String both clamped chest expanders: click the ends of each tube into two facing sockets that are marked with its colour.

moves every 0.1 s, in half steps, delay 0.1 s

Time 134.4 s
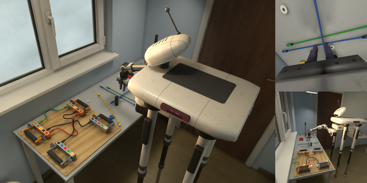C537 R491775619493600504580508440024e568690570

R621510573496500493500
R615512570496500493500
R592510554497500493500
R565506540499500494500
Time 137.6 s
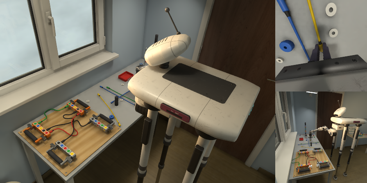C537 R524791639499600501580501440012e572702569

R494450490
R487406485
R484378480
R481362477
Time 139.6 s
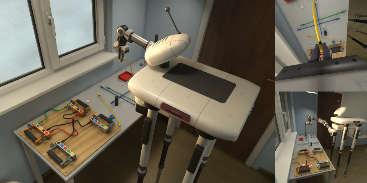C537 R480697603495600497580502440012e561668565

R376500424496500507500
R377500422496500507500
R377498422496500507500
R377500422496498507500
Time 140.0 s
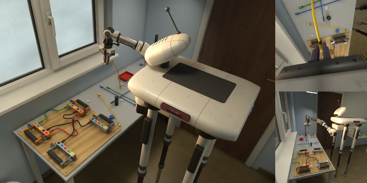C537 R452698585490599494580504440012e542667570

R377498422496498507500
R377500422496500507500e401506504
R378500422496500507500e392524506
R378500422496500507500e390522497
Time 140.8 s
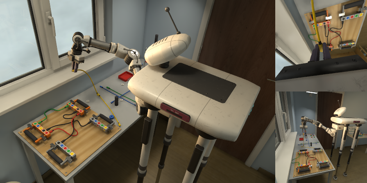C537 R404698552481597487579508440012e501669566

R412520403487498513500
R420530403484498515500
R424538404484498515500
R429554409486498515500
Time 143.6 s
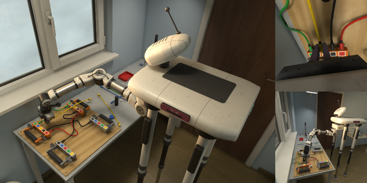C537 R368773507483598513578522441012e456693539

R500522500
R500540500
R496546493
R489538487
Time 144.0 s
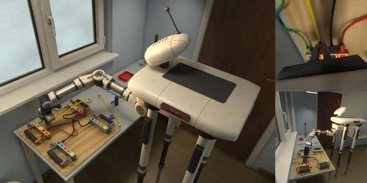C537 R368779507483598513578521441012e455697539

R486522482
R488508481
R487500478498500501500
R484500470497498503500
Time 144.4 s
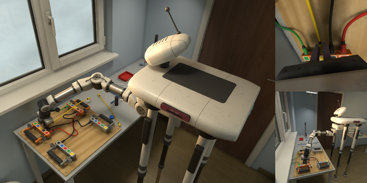C537 R366782504483598513578521441012e453699536

R480500462495498505500
R477500456
R479500458
R485500466
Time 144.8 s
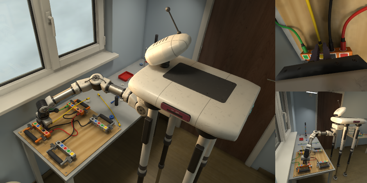C537 R365782503484598514577522440012e451700533

R489500477
R495500486495496503500
R499500498
R503500505498498501500
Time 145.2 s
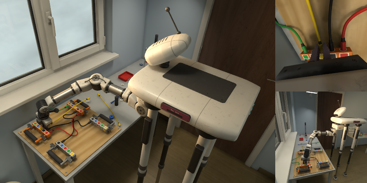C537 R364782503483598513578522441012e452699534

R503500503
R503500503500500500500
hold
hold
R500500500500500500500 B500500500
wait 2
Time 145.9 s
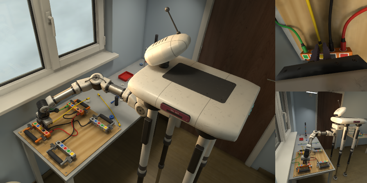C537 R364782503482598513578522441012e452699535

hold
R500500500500500500510
R500500502500500500509
hold
hold
R500500500
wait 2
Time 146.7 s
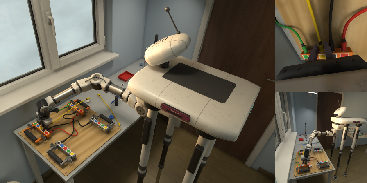C537 R364782503482598513578522441022e452699535

hold
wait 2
R506478499500500498500
R516452502500500498513
R534424514498500500500
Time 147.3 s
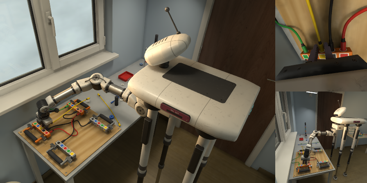C537 R365779503483598513578522441021e453697536

R552414531496500501500
R573422556495500503500
R587444578495500505500
R596466590493500504500
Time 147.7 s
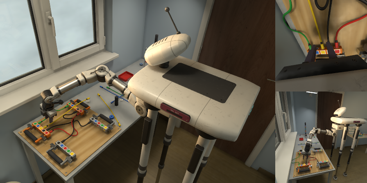C537 R377763511481598511578522441034e467685550

R599480593491500502500
R601492593493500503500
R601500595493500503500
R599510595493500503500
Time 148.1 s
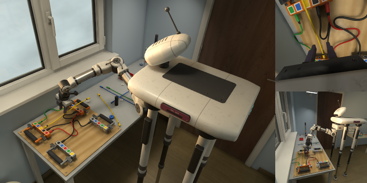C537 R396760529478597507577522440034e491680566

R599518593493500503500
R598528591493500504500
R598534591493500504500
R594538590493500504500
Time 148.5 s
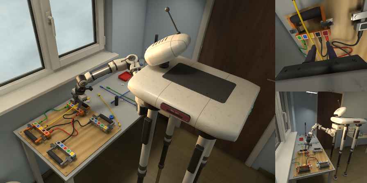C537 R416763547475597502576521439034e516683575

R589538584493500503500
R573530566495500503500
R553522547
R527512525
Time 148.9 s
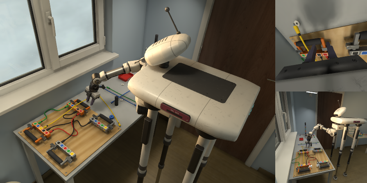C537 R431769561472596498576521438034e532687577

hold
hold
hold
R500498500498500500500
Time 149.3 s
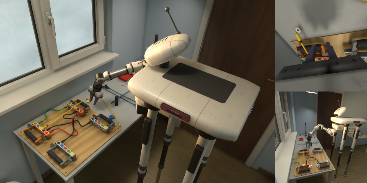C537 R435771565472596498576521438034e536688577

hold
R500500500
hold
hold
R490502516
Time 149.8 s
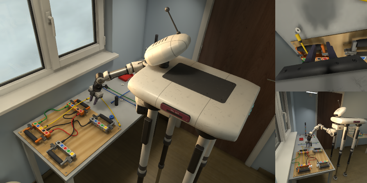C537 R435771565472596497576520438034e536688577

R477504536500498500500
R461508561500496500500
R452512575500496500500
R450520575500496500500
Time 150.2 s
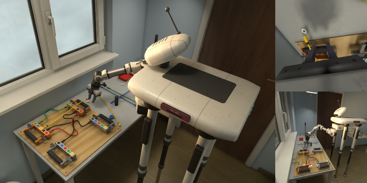C537 R429772573472596496577520439034e533690578

R455530561
R467538535502498500500
R480538514
R491526502
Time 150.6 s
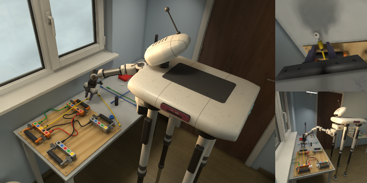C537 R421779584472596496578520441034e523698579

hold
hold
hold
hold
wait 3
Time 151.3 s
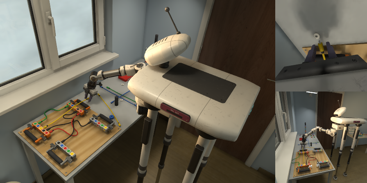C537 R420780584472596497578521441034e523699579

R500500500500500500466
hold
hold
hold
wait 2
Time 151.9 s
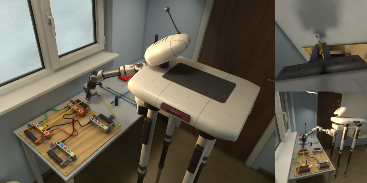C537 R420780584472596497578521441012e523699579

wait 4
R496488493505500495500
R491474486512502493500
R482454473520504486500
R473448459522506485500
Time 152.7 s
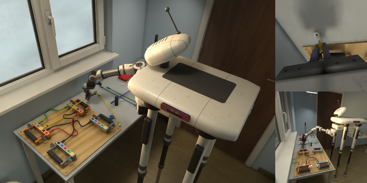C537 R420778583475597500578521441012e521696578

R457460437517504488500
R447480420510502494500
R441496410
R440500406
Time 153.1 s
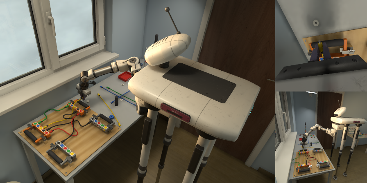C537 R412771571483598512578521441012e508686574

R442502406
R443504409
R449522420
R458542435
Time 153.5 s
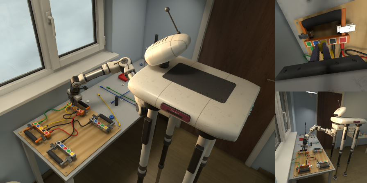C537 R399771551483598512578521441012e490687568

R476554464
R491550486
R500532500
hold
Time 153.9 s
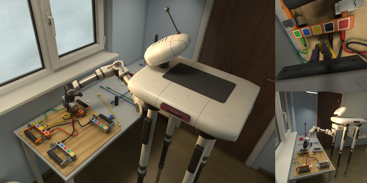C537 R395780544483598512578521441012e484692566

hold
hold
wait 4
R506506508
R512512517500500498500
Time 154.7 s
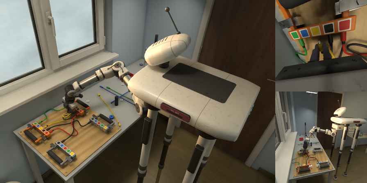C537 R395781544483598512578521441012e485692566

R515512522
R513506522502500499500
R515502522
R517502531505502497500
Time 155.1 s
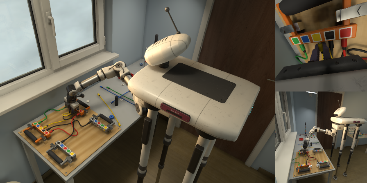C537 R397783547483598512578521441012e487693568

R522502538505502495500
R524502545508504494500
R521502540
hold
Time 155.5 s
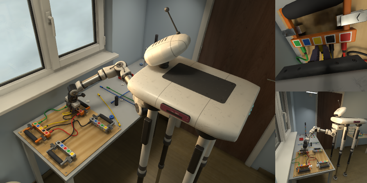C537 R398783549483598511579520442012e488693568

R513502524507502497500
R507500514505502497500
R501500502502502499500
R497500495
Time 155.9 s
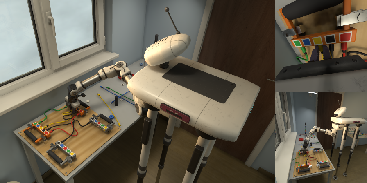C537 R398783549483598512578521441012e488693568

R497500495
hold
R499498498500498500500
hold
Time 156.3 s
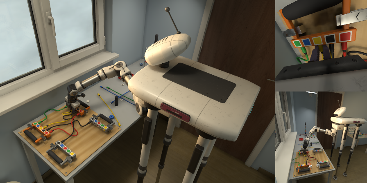C537 R398783549484598513578521441012e488693568

hold
hold
R500500500500500500500 B500500500
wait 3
R499500498500500500510
R500500498500500500509
hold
hold
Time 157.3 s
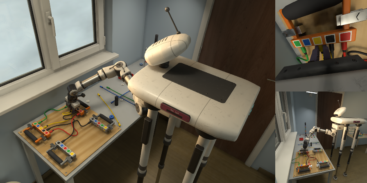C537 R398783549484598512578520441015e488693568

R500500500
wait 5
R500500502
R500500502500498500500
hold
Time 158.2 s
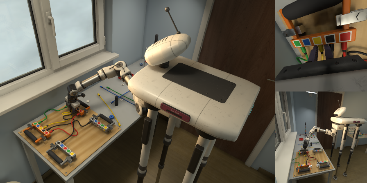C537 R398783549484598512578520441021e488693568

hold
R503478495
R505452487500498500503
R508416485500488500500
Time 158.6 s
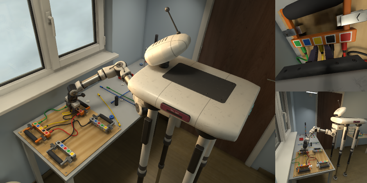C537 R399780548484598512578520442021e489690568

R513400489499472498500
R525414506497452497500
R542446522497436495500
R558476540497428495500
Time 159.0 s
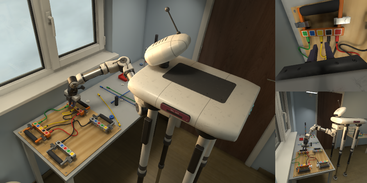C537 R403763548482598508590519462024e498683570

R567488546497426493500
R574496552499426494500
R576496553499424494500
R576496555501424494500
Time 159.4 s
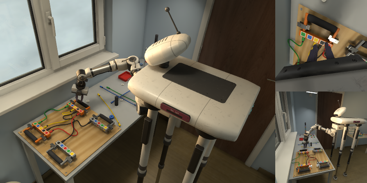C537 R414760556484599499599516504024e510684575

R576498553501424494500
R576498555501426494500
R578496555501426494500
R577496557503424497500
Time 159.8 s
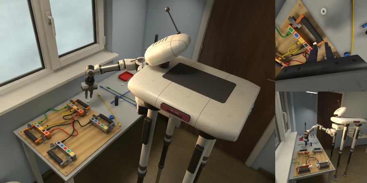C537 R429760567489599493584513553024e524687577

R578496555503424497500
R578496555503426497500
R577496557505426497500
R577496557505424497500
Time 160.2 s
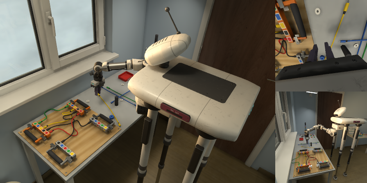C537 R445759578495600492546509588024e537689578

R575496557504424499500
R575496557504426499500
R575496558504426499500
R575496558504424501500
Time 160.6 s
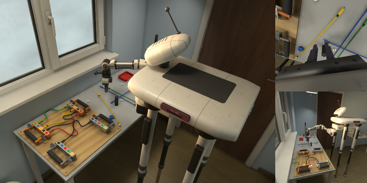C537 R460758590500600494496506600024e548690576

R575496558504424501500
R573496556503426503500
R570496553503432503500
R556496542503444503500
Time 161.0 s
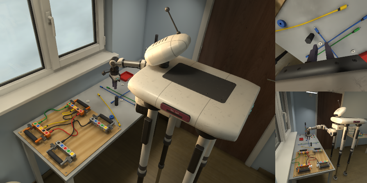C537 R477757603500600498442502582024e562692572

R538498529502460500500
R519498515502478500500
R507500506
hold
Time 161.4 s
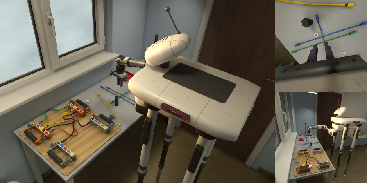C537 R484756608500600500424500565024e566693571

hold
B500497500
B500490499
B500480499
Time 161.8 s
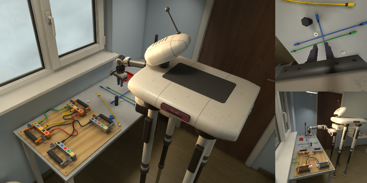C537 R484756609500600500424500565024e567693572

B500472498
B499469498
B499473498
B500481499
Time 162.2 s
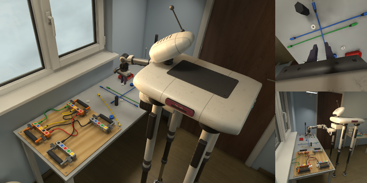C537 R492757619500600500425500566024e574693581

hold
hold
hold
hold
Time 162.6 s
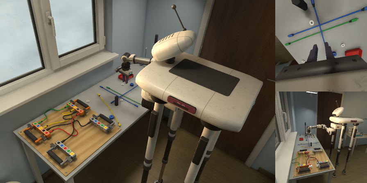C537 R493756620500600500425500566024e575693583

hold
hold
R500500500
hold
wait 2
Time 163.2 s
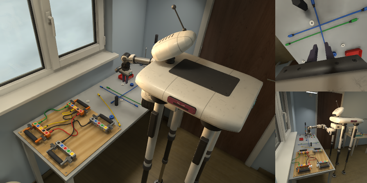C537 R493756620500600500425500566024e575693583

R512508517
R530518540
R550530567
R564538587
R575544600
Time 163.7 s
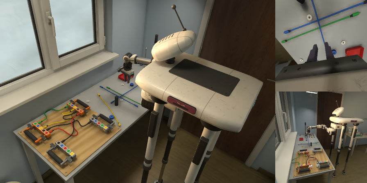C537 R499760627500600500425500566024e577695583

R578546605
R576544604
R576546604
R575544602
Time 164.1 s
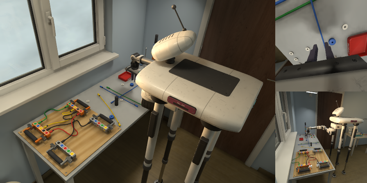C537 R516770650499600500425500566024e575703584

R571542599
R558534579
R540524557
R520512529
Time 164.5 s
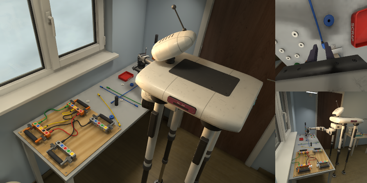C537 R529778668499600499425500566024e565709587

hold
hold
hold
hold
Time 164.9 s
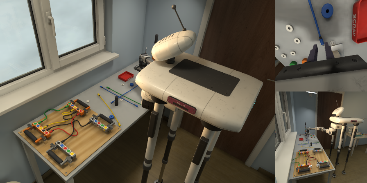C537 R530779671500600500425500566024e564709588

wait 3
R500512502500496500500
R501528504500490500500
R501546502500488500500
R500554502500490500500
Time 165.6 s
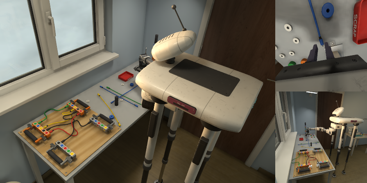C537 R531782671500600500422500563024e563712588

R500550502500494500500
R500540500
R502522500
hold
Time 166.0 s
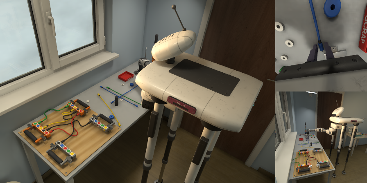C537 R530791671500600500420500560024e561716588

hold
R500504500
R500506500500500498476
hold
hold
